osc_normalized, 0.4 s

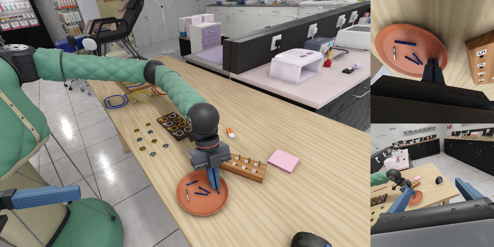R 691 -365 301, 89 40 -22, 43 -90 8, 110. L 858 -73 19, 14 -31 -94, 91 41 0, 4. Camera 865 -446 511, -16 80 -57, 99 13 -10

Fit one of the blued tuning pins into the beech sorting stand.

[0.000, 0.000, 0.000, 0.000, 0.000, 0.000, -1.00, 0.045, 0.007, 0.251, 0.122, 0.055, -0.091, 1.00]
